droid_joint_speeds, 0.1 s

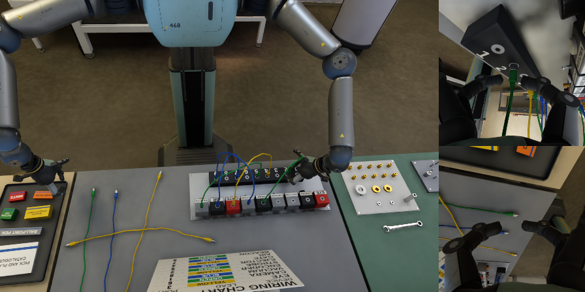R joints 86 63 -122 73 -54 18 -92, 485 -504 117, -4 17 -98, -97 -26 -1, 28, tips 0 -24 129, 23 102 129, 0 22 131, -23 100 132. L joints 74 43 -125 53 -57 46 -109, 465 385 64, -31 -43 -84, 84 -55 -3, 25, tips 0 22 128, 23 -101 131, 0 -20 130, -23 -100 131. Torso joints 847. Base. Camera 975 -16 1049, -56 10 -83, 10 99 5

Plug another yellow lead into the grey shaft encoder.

[0.00, 0.00, 0.00, 0.01, 0.00, 0.00, 0.00, 0.78, 0.000, 0.000, 0.000, 0.000, 0.000, 0.000, 0.000, 0.000, 0.000, 0.000, 0.000, 0.000, 0.26, 0.09, -0.19, -0.01, -0.19, 0.18, -0.18, 0.81, 0.000, 0.000, 0.000, 0.000, 0.000, 0.000, 0.000, 0.000, 0.000, 0.000, -0.014, -0.002, -0.001, 0.000, 0.000, 0.00]
